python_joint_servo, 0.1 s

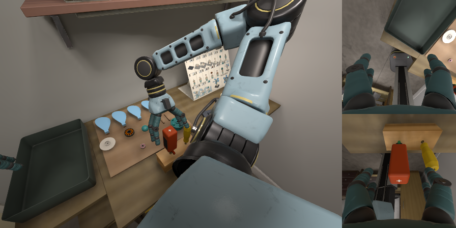R joints 12 127 -22 130 138 -83 133, 231 -329 1025, -45 23 -86, -46 -89 0, 106, tips 18 -61 132, 19 61 132, -19 61 132, -19 -61 132. L joints 106 18 -92 76 -76 96 -31, 510 46 1079, 0 0 -100, 0 -100 0, 112, tips 19 66 131, 19 -66 131, -19 -66 131, -19 66 131. Torso joints 699. Base. Head -62 45. Camera 92 -73 1401, 33 -62 -71, -88 -47 0
right.servo_j([0.211, 2.218, -0.392, 2.276, 2.414, -1.457, 2.318])
right.gripper.move(0.106)
right.move_thumb(0.018, -0.061, 0.132)
right.move_index(0.019, 0.061, 0.132)
right.move_middle(-0.019, 0.061, 0.132)
right.move_ring(-0.019, -0.061, 0.132)
left.servo_j([1.855, 0.308, -1.613, 1.333, -1.319, 1.678, -0.538])
left.gripper.move(0.112)
left.move_thumb(0.019, 0.066, 0.131)
left.move_index(0.019, -0.066, 0.131)
left.move_middle(-0.019, -0.066, 0.131)
left.move_ring(-0.019, 0.066, 0.131)
torso.move(0.699)
base.move(0.000, 0.000, 0.000)
head.move(-1.081, 0.784)

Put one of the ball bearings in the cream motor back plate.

right.gripper.move(0.112)
right.move_thumb(0.019, -0.066, 0.131)
right.move_index(0.019, 0.066, 0.131)
right.move_middle(-0.019, 0.066, 0.131)
right.move_ring(-0.019, -0.065, 0.131)
